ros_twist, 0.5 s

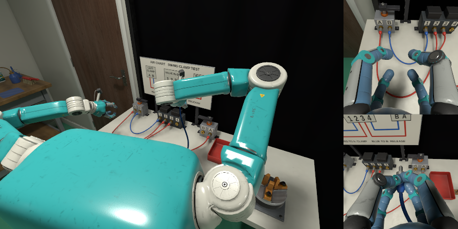R 460 -80 355, 85 -7 -53, -47 -58 -67, 4, tips 0 -2 120, 5 0 122, 0 15 122, -15 0 122. L 501 326 216, 80 -24 -55, 19 -77 61, 37, tips 0 25 123, 25 0 123, 0 -25 123, -25 0 123. Base. Camera -197 -227 719, 80 24 -55, 27 -96 -4

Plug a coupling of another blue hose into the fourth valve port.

right_twist: {linear: {x: 0.108, y: 0.113, z: -0.141}, angular: {x: 0.13, y: 0.04, z: -0.21}}
right_gripper: {position: 0.000}
right_thumb: {thumb_x: 0.000, thumb_y: 0.008, thumb_z: -0.014}
right_index: {index_x: -0.006, index_y: 0.000, index_z: -0.022}
right_middle: {middle_x: 0.000, middle_y: -0.008, middle_z: -0.020}
right_ring: {ring_x: 0.008, ring_y: -0.002, ring_z: -0.020}
left_twist: {linear: {x: 0.000, y: 0.000, z: 0.000}, angular: {x: 0.00, y: 0.00, z: 0.00}}
left_gripper: {position: 0.037}
left_thumb: {thumb_x: 0.000, thumb_y: 0.000, thumb_z: 0.000}
left_index: {index_x: 0.000, index_y: 0.000, index_z: 0.000}
left_middle: {middle_x: 0.000, middle_y: 0.000, middle_z: 0.000}
left_ring: {ring_x: 0.000, ring_y: 0.000, ring_z: 0.000}
cmd_vel: {linear: {x: 0.000, y: 0.000}, angular: {z: 0.000}}
